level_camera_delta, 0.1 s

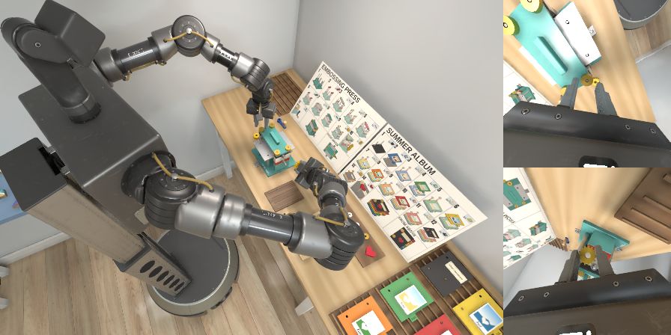R 164 919 593, -22 65 72, -57 52 -64, 30. L 11 855 769, 0 100 0, -94 0 33, 32. Base. Camera 1027, -3 84 54, 100 4 0

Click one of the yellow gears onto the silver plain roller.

R485495497498517536470 L500500500500500500500 B500500500
